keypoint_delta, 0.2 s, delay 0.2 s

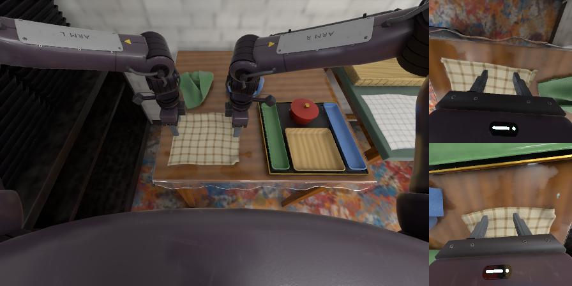R 79 514 363, 0 100 0, -1 0 -100, 56. L -139 511 367, -1 100 0, 1 0 100, 56. Base. Head 0 60. Camera 1248, 0 87 50, 100 0 0

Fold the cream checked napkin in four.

R500521488499499499499499499 L500520489500501499500501499
